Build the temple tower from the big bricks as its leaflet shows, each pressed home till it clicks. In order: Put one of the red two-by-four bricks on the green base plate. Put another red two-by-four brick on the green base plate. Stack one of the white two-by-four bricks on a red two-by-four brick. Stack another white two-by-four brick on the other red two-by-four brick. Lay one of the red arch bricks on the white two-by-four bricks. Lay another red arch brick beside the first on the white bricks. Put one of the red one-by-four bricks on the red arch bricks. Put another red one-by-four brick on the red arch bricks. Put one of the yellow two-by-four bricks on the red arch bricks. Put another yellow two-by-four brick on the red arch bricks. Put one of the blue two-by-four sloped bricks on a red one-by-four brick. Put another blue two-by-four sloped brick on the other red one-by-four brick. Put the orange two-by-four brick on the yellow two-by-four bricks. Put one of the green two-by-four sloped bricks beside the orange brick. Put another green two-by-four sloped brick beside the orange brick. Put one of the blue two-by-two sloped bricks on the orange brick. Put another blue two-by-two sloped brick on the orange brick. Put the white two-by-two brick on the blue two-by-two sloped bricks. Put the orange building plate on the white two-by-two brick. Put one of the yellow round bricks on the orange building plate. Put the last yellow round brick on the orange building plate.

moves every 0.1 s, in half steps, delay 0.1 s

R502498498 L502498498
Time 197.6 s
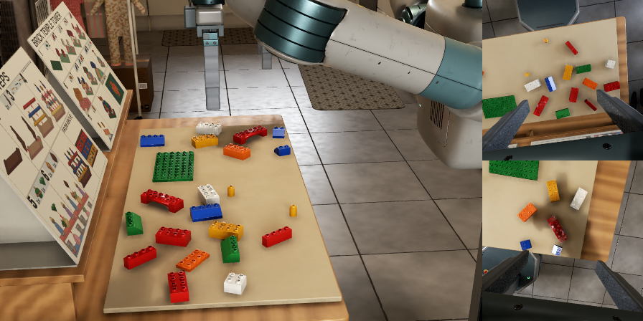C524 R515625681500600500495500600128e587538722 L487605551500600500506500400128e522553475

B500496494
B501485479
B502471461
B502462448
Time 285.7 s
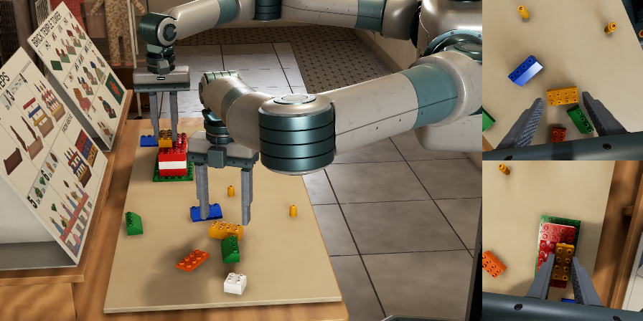C524 R454658629500600500400500496030e516586687 L491668545500600500595500469076e521590466

R504512500e499502496
R503520501
R503526503
R503530503
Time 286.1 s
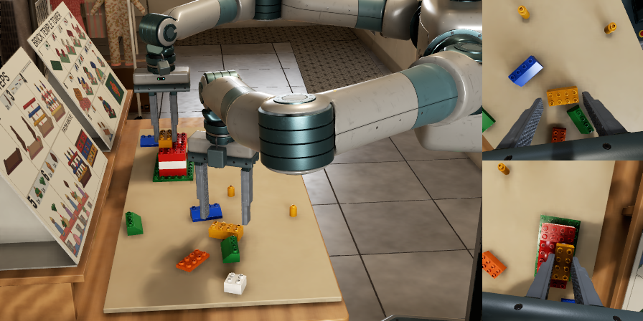C524 R454658629499600500400499496030e516585687 L491668545500600500595500469076e521590466

hold
hold
hold
L503516501
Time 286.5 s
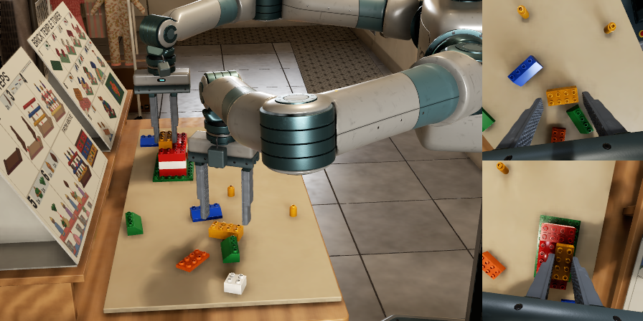C524 R454659629499600500400499496030e516586687 L492668545500600500595500469076e521590466

L503532501
L503542501
L503540501
L501526502
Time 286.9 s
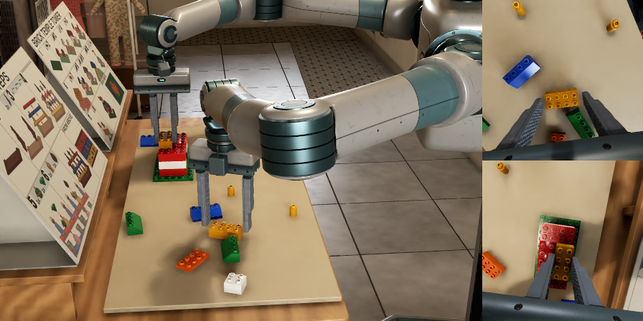C524 R454659629499600500400499496030e516586687 L492673545500600500595500469076e520593466

hold
hold
hold
L501500502500502500472
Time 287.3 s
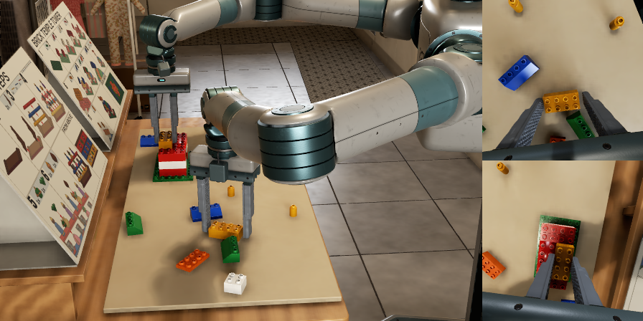C524 R454659629500600500400500496030e516586687 L492675545500600500595500469076e520594467

hold
hold
hold
hold
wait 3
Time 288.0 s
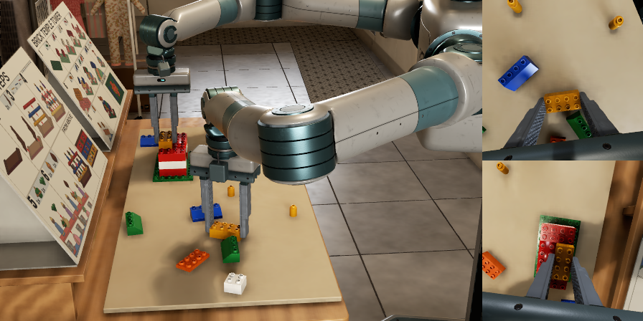C524 R454659629499600500400499496030e516586687 L492675545500600500595500468063e520594466

L499500503
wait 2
R503512501 L497484503
R503502501 L496468508500502500500
R503500501 L492450524500508500500
R503500501500500500513 L486440548500518500500
L474436584500534500500
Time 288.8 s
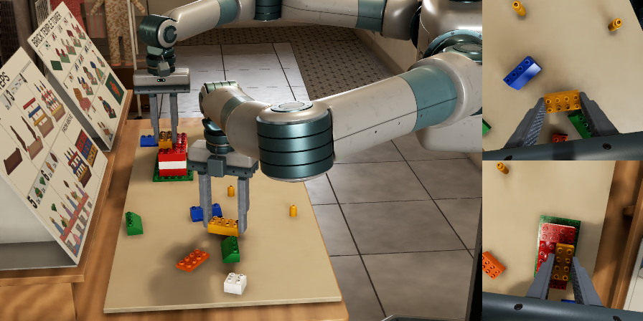C524 R454659629500600500400500496036e516586687 L491671547500600501594500466063e519591469

R505494502 L464438614498546501500e427464606
R503472503 L456444638498556501500e419464631
R503448507 L452446650500560500500e421470643
R499444526 L451450655500564500500e428476651
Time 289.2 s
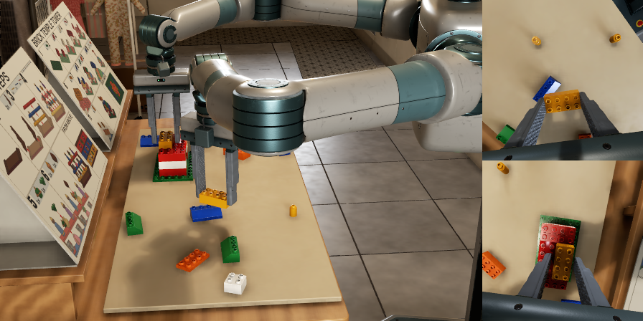C524 R454659629500600500400500496043e516585687 L485662561500600500585500447063e510587481

R498456552500500500532 L449454656503564501500e438480654
R491478591500498500500 L449458656503564501500
R486496627 L450462657503564501500
R482510652e527512573 L450468657501564502500
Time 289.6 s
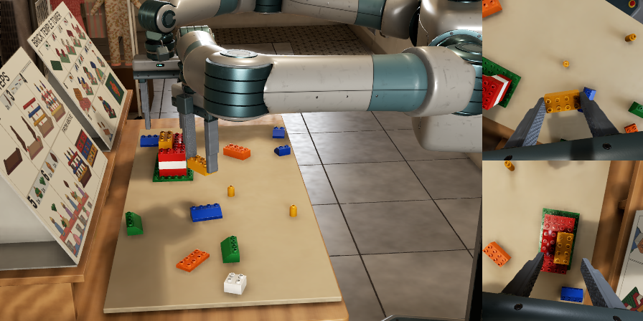C524 R453651635500600500400500496075e518581691 L477655586501600500562499421063e499583505

R482520663500498500500e530520574 L450474657501564502500
R483528665e533522571 L450482653501562502500
R483532660500498500500e526530559 L454490645503560501500
R487534635e521528544 L460500622503550503500
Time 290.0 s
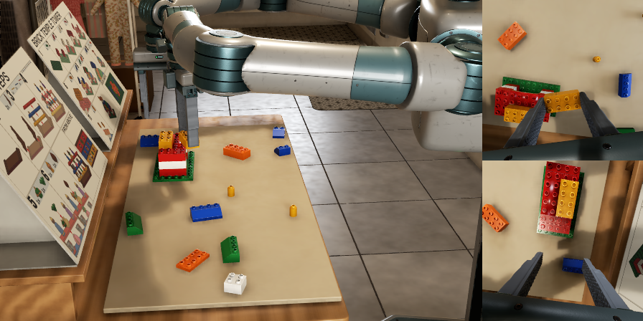C524 R449655663500600500400500494075e525584706 L468650614502600499526499404063e494582537

R490534604e512526527 L469506593503540503500
R496532563 L481510556501524504500
R499526530 L491512527
L496510508501506502500
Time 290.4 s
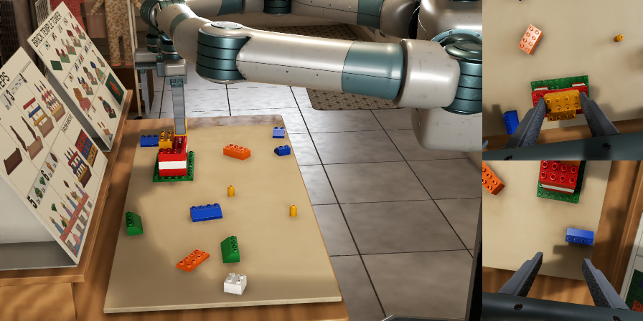C524 R447660679500600499400500494075e527587711 L463651628501600500506500400063e495583549

L500506500
R502502499
R502500499
hold
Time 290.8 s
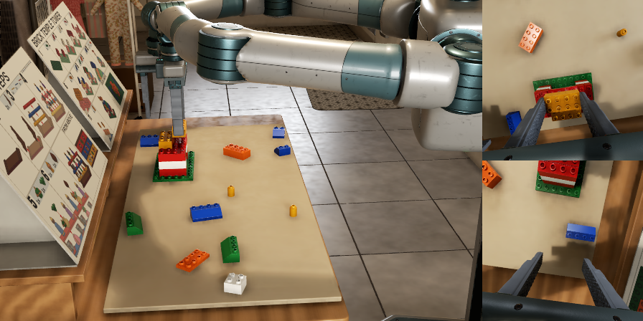C524 R447662681500600500400500494075e527588711 L462652630500600500504500400063e495584551

hold
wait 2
R502498495 L504496494
R502496493 L504496492
hold
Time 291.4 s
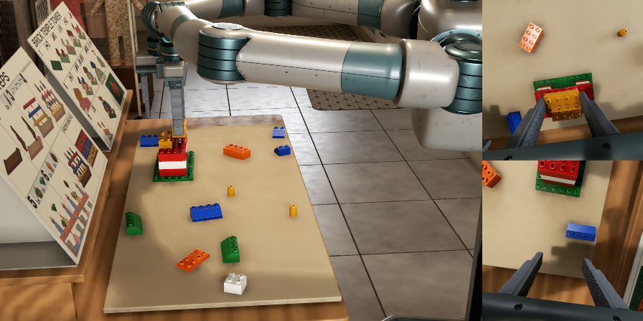C524 R447662681500600500400500494075e527588711 L462652630500600500504500400063e495584551

hold
hold
hold
L501512497500498500500
L501524497
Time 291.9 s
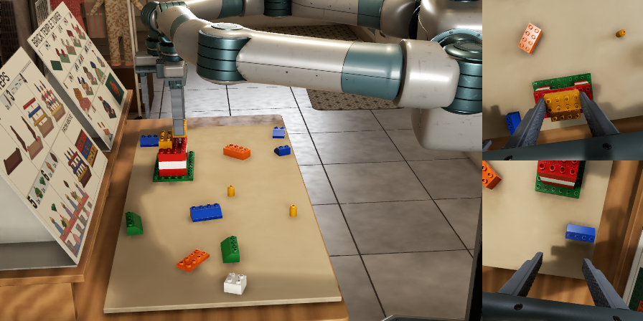C524 R447662680500600500400500494075e527588711 L462652629500600500504500400063e495584550

L501532497
L500530500
L500522500
R504498499 L499514498
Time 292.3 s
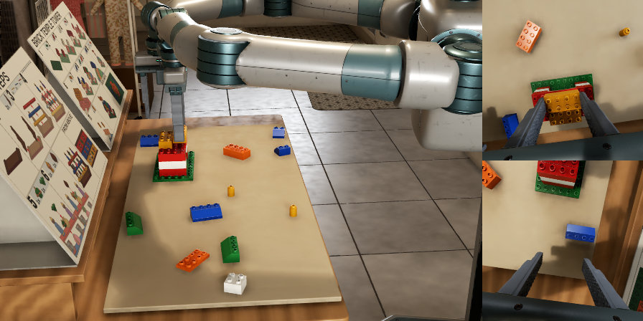C524 R447662680500600500400500494075e527588711 L462656629500600500505500400063e495586550

L500508496
L502504493
L500502496
L501504497
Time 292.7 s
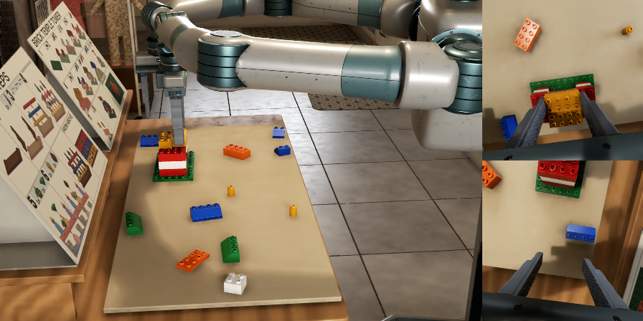C524 R447662680500600500400500494075e527588711 L462658629500600500504500400063e495587550

L502512499
L501522497
L501528497
L501534497
L501536497
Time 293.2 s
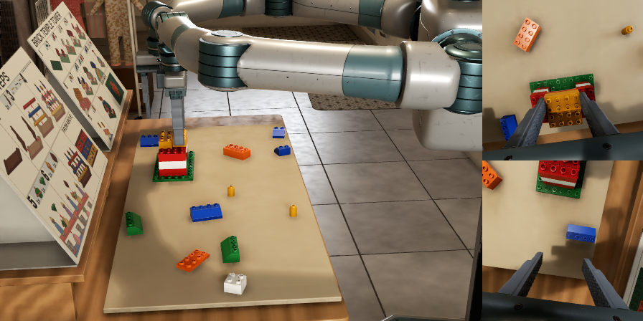C524 R448662680500600500400500494075e527588711 L462658629500600500505500400063e495587550

L501540497
hold
hold
hold
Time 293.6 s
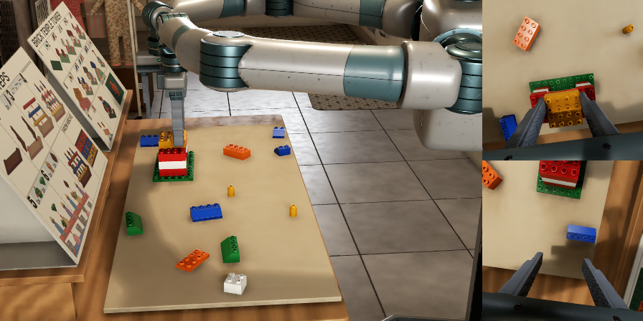C524 R447662680500600500400500494075e527589711 L462660629500600500505500400063e495588550

hold
L504514499
L504502499
L504500499
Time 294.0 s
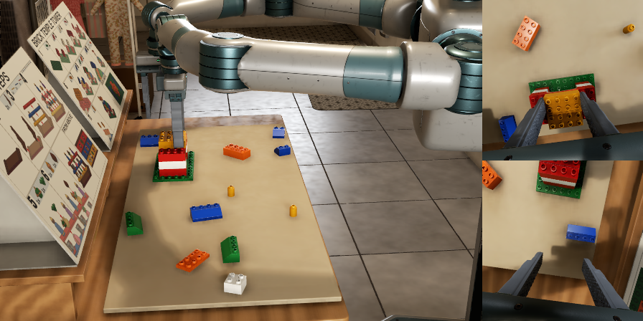C524 R447662680500600500400500494075e527589711 L462660629500600500505500400063e495588550

L504498499499500498513
hold
hold
hold
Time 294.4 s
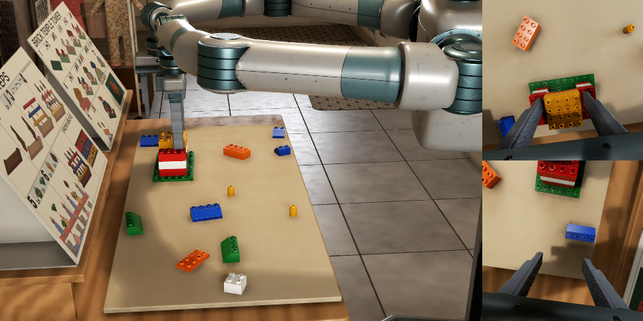C524 R447662680500600500400500494075e527588711 L462660629500600500505500400076e495588550

L503494497
L501476497
R501500497500502500500 L501458497
R500502496500514500500 L504450492502496499500
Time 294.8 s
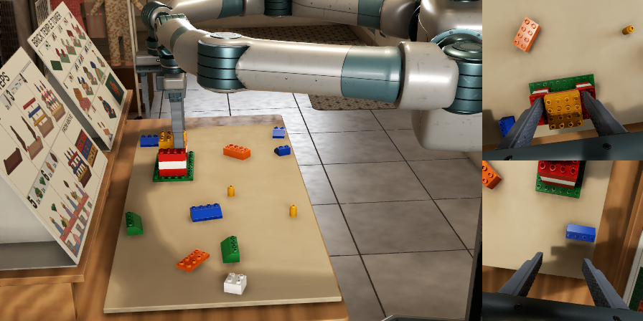C524 R447662680500600500400500494075e527588711 L462658629501600500505500400076e495587550

R500502494500532500500 L508456482500488500500
R498504488500556500500 L514466456500468500500
R496504484500576500500 L521476430500446500500
R496504482500592500500e488502479 L528486404500426500500
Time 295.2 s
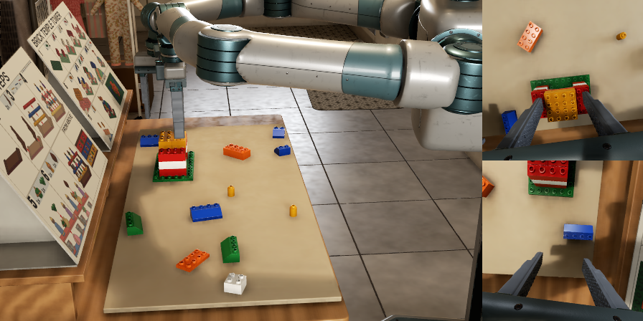C524 R447662680500600500400500508075e527589711 L463652627500600500511500401076e495584548

R496502482502600499500e486500475 L535494387500412500500
R494502483502604499500e488498474 L537500377500404500500
R496502482500604500500e486502475 L540506372499400498500e513494374
R496504482500604500500 L540516372499398498500e519498373
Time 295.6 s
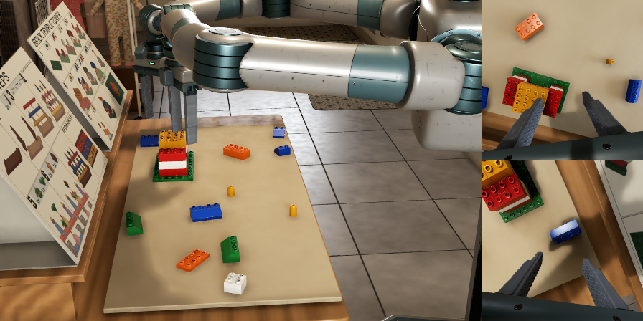C524 R446663677500600500418500557075e525588708 L467651611500600500552500415076e495581530

R496504482500604500500 L542526371499398498500e524504376
R494504483500606500500 L542536371499398498500e528512381
R494504483500606500500 L540542372499398498500
R494504483500606500500 L538544375499400498500
